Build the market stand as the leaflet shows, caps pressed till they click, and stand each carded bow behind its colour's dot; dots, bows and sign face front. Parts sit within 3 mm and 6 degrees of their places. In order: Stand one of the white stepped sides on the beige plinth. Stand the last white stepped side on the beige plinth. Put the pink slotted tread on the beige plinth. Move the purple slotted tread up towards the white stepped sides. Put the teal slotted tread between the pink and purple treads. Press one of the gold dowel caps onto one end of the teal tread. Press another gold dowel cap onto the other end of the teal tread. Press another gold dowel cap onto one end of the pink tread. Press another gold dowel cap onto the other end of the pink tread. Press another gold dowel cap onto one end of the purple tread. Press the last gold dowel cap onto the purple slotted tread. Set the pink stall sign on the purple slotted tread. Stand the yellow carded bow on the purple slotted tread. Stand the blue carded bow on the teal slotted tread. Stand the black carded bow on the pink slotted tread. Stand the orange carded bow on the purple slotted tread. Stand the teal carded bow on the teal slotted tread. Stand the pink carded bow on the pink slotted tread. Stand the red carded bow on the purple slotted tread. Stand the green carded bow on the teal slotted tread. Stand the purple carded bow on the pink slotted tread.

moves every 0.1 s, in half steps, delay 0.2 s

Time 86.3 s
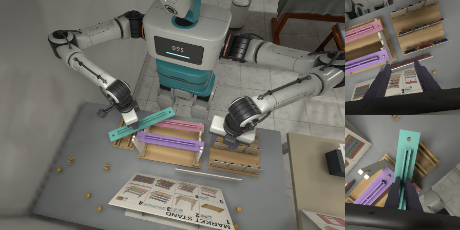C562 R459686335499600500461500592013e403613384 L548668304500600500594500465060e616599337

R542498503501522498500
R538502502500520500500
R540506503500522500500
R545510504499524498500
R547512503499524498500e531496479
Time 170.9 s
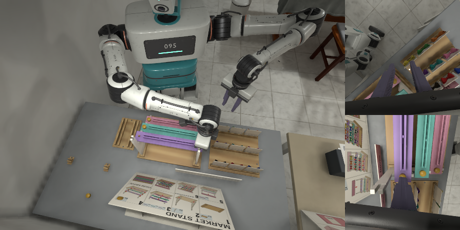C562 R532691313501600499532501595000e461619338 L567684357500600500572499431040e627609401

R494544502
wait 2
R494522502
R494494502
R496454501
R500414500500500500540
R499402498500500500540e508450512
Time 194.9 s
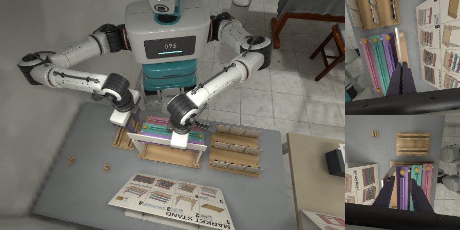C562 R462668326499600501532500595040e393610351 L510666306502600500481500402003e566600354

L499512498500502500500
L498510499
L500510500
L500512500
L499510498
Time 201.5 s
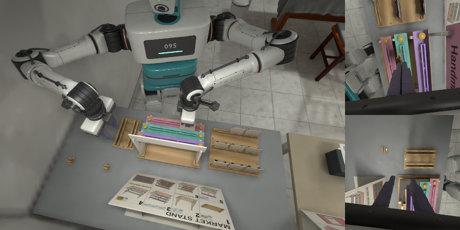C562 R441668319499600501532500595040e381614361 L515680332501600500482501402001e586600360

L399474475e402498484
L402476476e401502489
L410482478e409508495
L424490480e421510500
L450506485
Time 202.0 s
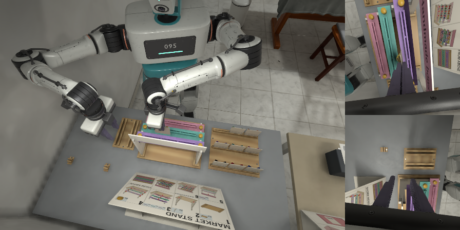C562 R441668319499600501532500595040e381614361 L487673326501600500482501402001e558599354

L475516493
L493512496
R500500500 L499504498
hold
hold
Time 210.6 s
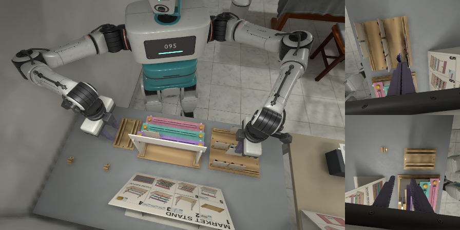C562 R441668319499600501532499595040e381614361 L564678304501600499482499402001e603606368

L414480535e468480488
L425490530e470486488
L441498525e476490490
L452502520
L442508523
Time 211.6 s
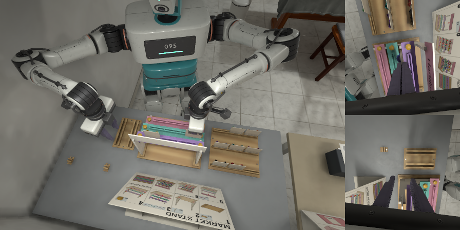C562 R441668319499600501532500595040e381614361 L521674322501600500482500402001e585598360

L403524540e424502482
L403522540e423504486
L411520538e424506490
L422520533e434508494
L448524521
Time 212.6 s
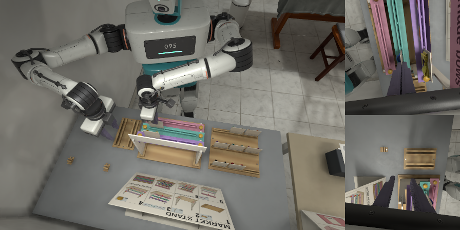C562 R441668319499600501532500595040e381614361 L481686339501600500482500402001e552601354

hold
L502504499501502502500
L502508499
L502510499
L500510500
L500512500
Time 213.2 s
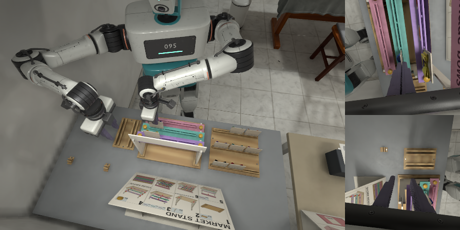C562 R441668319499600501532500595040e381614361 L481687339500600500481500402001e553602353

L500512500
L500510500
L500510500
L500512500
L500512500
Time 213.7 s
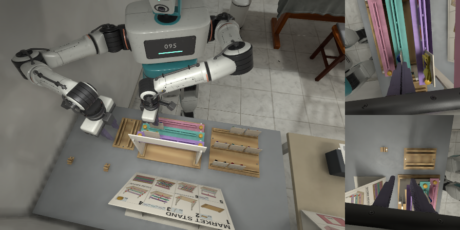C562 R441668319499600501532500595040e381614361 L481690339500600500481500402001e553603353

L500508500
hold
hold
L500502500500500500519
hold
hold
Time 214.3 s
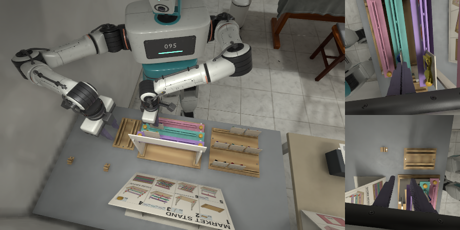C562 R441668319499600501532500595040e381614361 L481692339500600500481500402001e552604352

hold
L502496499
L504478499
L512460499500500500508
L534464501e532474510
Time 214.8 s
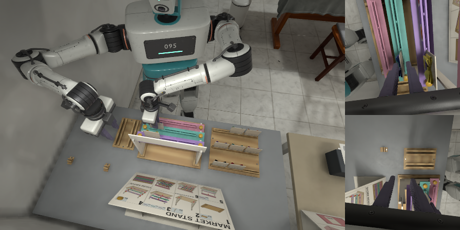C562 R441668319499600501532500595040e381614361 L481692339500600500481500402020e553604353

L560478500e557476511
L582490497e576484512
L598500499
L604502500
L603504498
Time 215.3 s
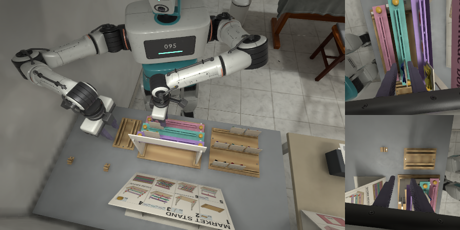C562 R441668319499600501532499595040e381614361 L494685339500600500481500402028e565599355

L602504494e584500532
L599504489
L591504476
L579504465
L558504463
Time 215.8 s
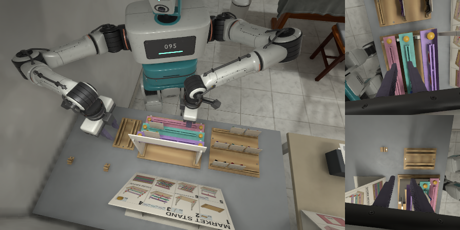C562 R441668319499600501532499595040e381614361 L522686337499600500481499402028e591600363

L536504465
L530506460e502504499
L533510449
L540522437
L548538428
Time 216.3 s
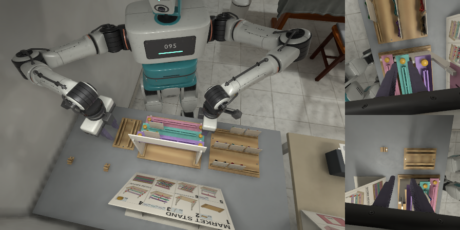C562 R441668319499600501532500595040e381614361 L538687327500600500481500402028e600604367

L550548426
L548552428e489532482
L545552431
L539550439
L527542457
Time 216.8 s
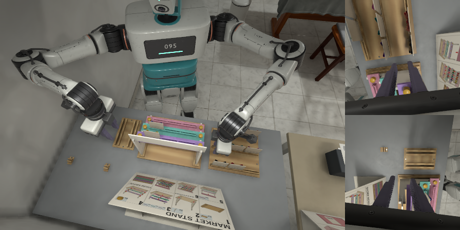C562 R441668319499600501532500595040e381614361 L551698308500600501481501402028e599612363

L516530475
L505514488
L501504496
hold
hold
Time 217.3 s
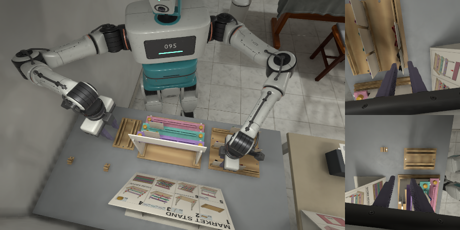C562 R441668319499600501532500595040e381614361 L557707298500600501481501402028e596620359

L501518502500498500500
L501536502499498498500
L500542500
L499534498e492512494
L499520502
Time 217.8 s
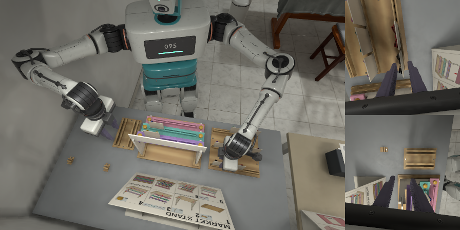C562 R441668319499600501532500595040e381614361 L557713298501600500482500402028e595622359

L498506501
hold
L500500500500500500472
hold
hold
hold
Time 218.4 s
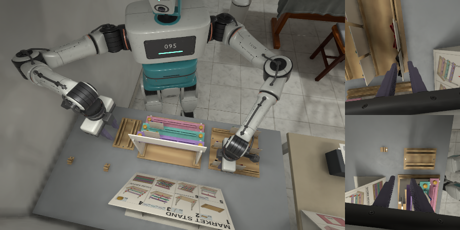C562 R441668319499600501532500595040e381614361 L557716298501600500482500402028e594624358

L500496500
L500476500
L500452500
L498424501
L497406503e505452511
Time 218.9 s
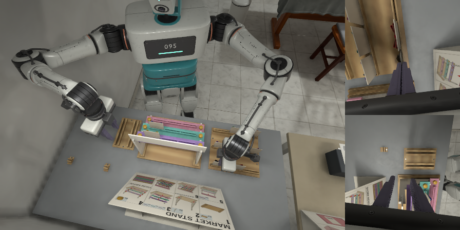C562 R441668319499600501532500595040e381614361 L557714298501600500482500402001e595623358

L488402510e501448512
L480410516e499452513
L476430517e496464509
L476448517e495474505
L474458520e495476505
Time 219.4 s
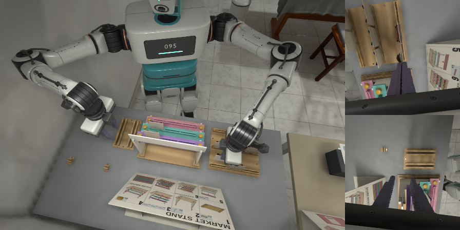C562 R441668319499600501532499595040e381614361 L555690300501600499482500402001e596610362

L473456522
L469456523
L469456523
L468466526
L466476526
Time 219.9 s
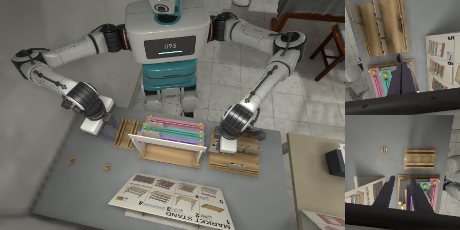C562 R441668319499600501532500595040e381614361 L547677306501600500482500402001e595603363

L463488529
L461496530e488484501
L455500533
L451500539
L437502549
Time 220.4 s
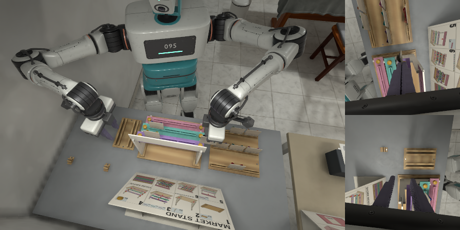C562 R441668319499600501532500595040e381614361 L537671314501600500482500402001e592599364

L423502559
L417502565e458480491
L417504565e452478491
L416508563e447484490
L416514563e442490487
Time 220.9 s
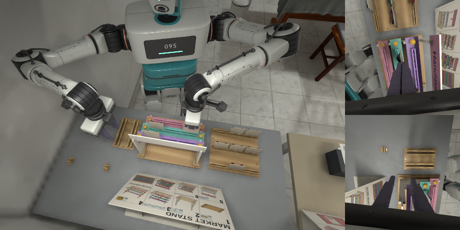C562 R441668319499600501532500595040e381614361 L518671328501600500482500402001e584595362

L422528562e440496486
L427542558e437502485
L432558553e435512483
L438568547e435520483
L451566539e446524486
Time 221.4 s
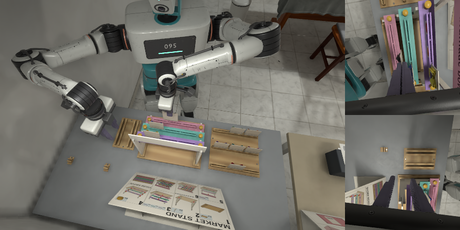C562 R441668319499600501532500595040e381614361 L496678346501600500482500402001e567592359

L465558529e457524489
L480550516e473522491
L491538507e485520492
L498520501e496510495
hold
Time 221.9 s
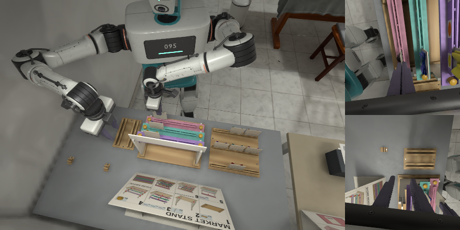C562 R441668319499600501532500595040e381614361 L484695355501600500482500402001e553598355

L500500500
hold
hold
L499502498
L499506498
L499508498
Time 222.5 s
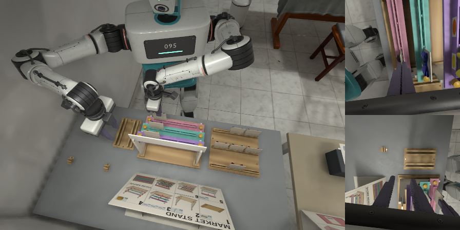C562 R441668319499600501532500595040e381614361 L484697355501600500482500402001e552599354

L500510500
L500512500
L501512502
L500510500
L500510500
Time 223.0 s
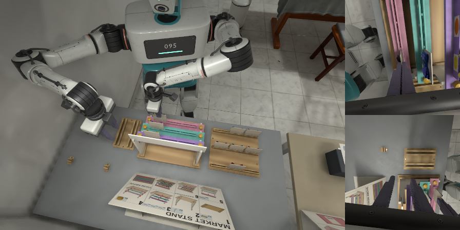C562 R441668319499600501532500595040e381614361 L484700355501600500482500402001e551601354

L500510500
L500512500
L500510500
L500506500
hold
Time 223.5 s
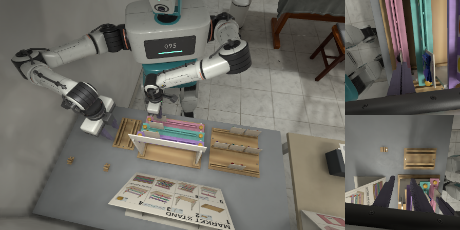C562 R441668319499600501532500595040e381614361 L484703355501600500482500402001e551602353

hold
L500500500500500500519
hold
hold
hold
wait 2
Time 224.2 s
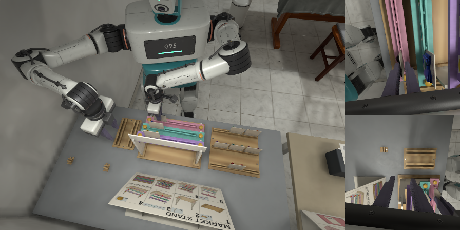C562 R441668319499600501532500595040e381614361 L484704355501600500482500402020e551603353

L502494499
L504476499
L514462498500500500508e521476509
L538468495e544474510
L566482492e567482508
L590496487e586490509
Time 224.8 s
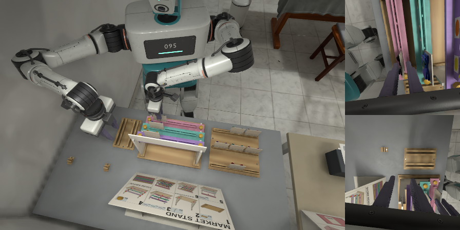C562 R441668319499600501532500595040e381614361 L485699355501600500482500402020e553600354

L601504484e596496514
L606510484e598500522
L608510486e597502528
L608510484e595508533
L606512484e591508541
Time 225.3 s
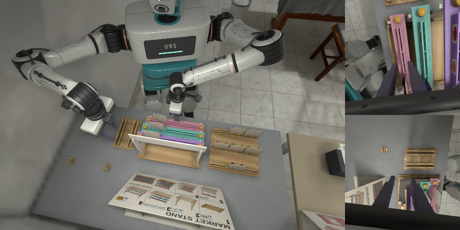C562 R441668319499600501532499595040e381614361 L510698351500600500482500402028e577597358

L606512484e588510548
L606510484e586514553
L606510484
L606510484500500500500e583540564
L608510484e577548567
